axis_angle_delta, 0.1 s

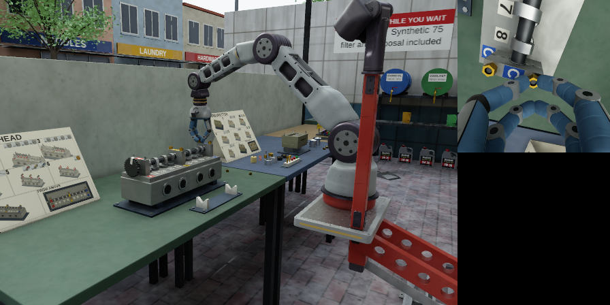R 963 -106 197, 2 -7 -100, 95 32 0, 7, tips 18 -11 146, 18 11 145, -18 6 145, -18 -4 145. Base. Camera 56 1088 441, 53 -83 -20, -84 -54 2

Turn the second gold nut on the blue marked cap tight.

position: -0.9 0.0 0.0; rotation: 0.00 0.00 -1.00 29.0; gripper: 0.0; thumb: 0.0 2.2 -1.2; index: 0.0 -3.1 -1.9; middle: 0.0 -3.2 -2.1; ring: 0.0 3.1 -2.1
